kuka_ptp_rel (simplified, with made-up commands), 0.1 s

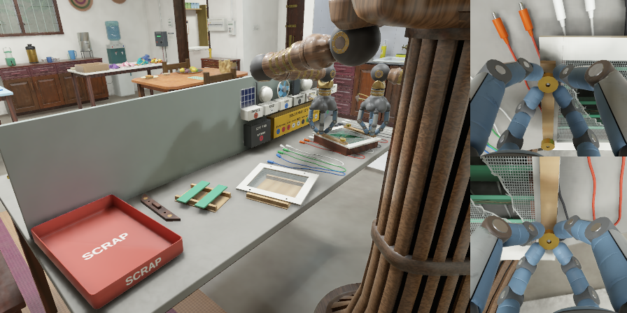R joints 37 61 -85 98 61 -98 164, 679 -119 879, 0 0 -100, -30 -96 0, 23, tips 0 -21 178, 22 1 179, 0 22 179, -21 0 178. L joints 33 76 -98 90 76 -82 -139, 721 119 879, 0 0 -100, 95 -30 0, 26, tips 0 22 180, 23 0 179, 0 -24 179, -22 0 180. Torso joints 363. Base. Camera -799 576 1397, 92 -1 -39, -2 -100 -3

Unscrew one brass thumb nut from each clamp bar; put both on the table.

R: PTP_REL {A1 0.08, A2 0.71, A3 -0.83, A4 -0.06, A5 0.64, A6 0.80, A7 -2.64}
R: GRIP(7.1)
L: PTP_REL {A1 0.11, A2 -0.26, A3 0.11, A4 0.14, A5 -0.30, A6 -0.16, A7 3.03}
L: GRIP(9.1)
L: SET_thumb({thumb_x 0.0, thumb_y -3.0, thumb_z -2.0})
L: SET_index({index_x -4.9, index_y -0.1, index_z -3.2})
L: SET_middle({middle_x 0.0, middle_y 4.3, middle_z -3.0})
L: SET_ring({ring_x 5.1, ring_y 0.0, ring_z -3.0})
SET_torso({t1 1.0})
